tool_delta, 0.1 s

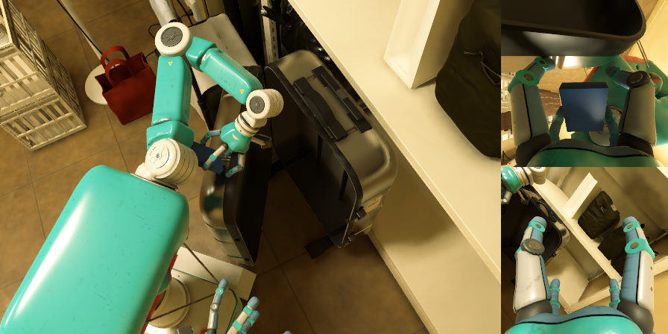R -81 783 98, 62 7 78, 78 5 -62, 126, tips 0 -73 123, 72 0 123, 0 72 123, -72 0 123. L -196 957 497, -66 69 -31, 66 32 -68, 85, tips 0 47 123, 60 0 122, 0 -51 123, -51 0 123. Camera 1724, -10 89 44, 99 11 0

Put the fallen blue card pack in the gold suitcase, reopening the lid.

R500500500 L498510482499505503485t500501500i509500498m500541490r541500490
